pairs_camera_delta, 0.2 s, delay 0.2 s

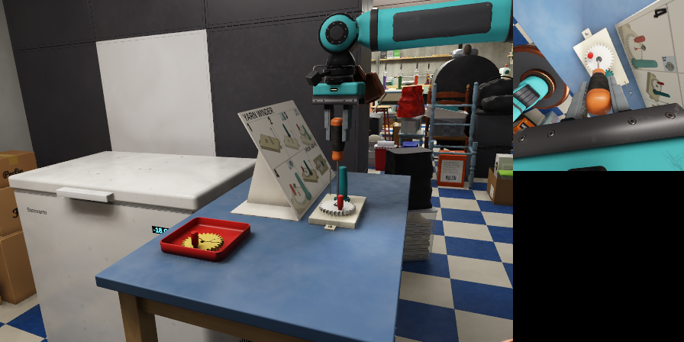R 191 -83 849, 3 97 23, -78 -12 61, 30. Camera 347, -5 -97 -25

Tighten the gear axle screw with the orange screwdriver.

position x=+1 y=-1 z=+0 rotation rx=-2.6 ry=-58.4 rz=-14.9 grip=-9
